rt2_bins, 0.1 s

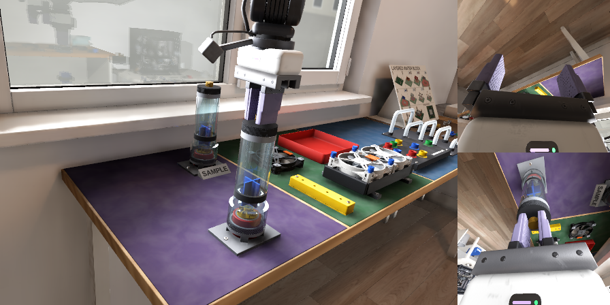R 223 -164 232, 0 0 -100, -72 -69 0, 17. L 522 165 284, 0 0 -100, 0 -100 0, 94. Base. Camera 752 -178 360, -93 -6 -36, -10 99 10

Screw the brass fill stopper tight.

0 128 128 128 128 128 128 173 128 128 128 128 128 128 0 128 128 128
